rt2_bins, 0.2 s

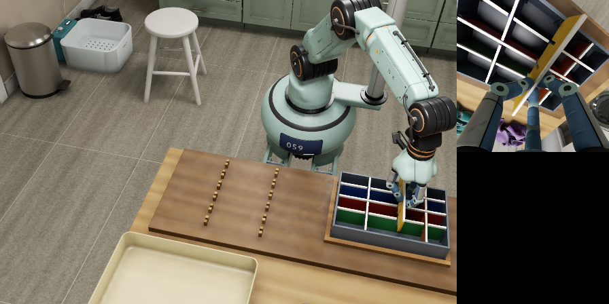R 471 292 127, -1 0 -100, -2 100 0, 6, tips 0 -7 147, 10 7 148, -11 7 147. Base. Camera 1412 103 1085, -70 -18 -69, -26 97 1

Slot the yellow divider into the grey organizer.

0 129 128 126 137 127 128 255 128 128 128 128 128 128 128 128 128 128 128 128
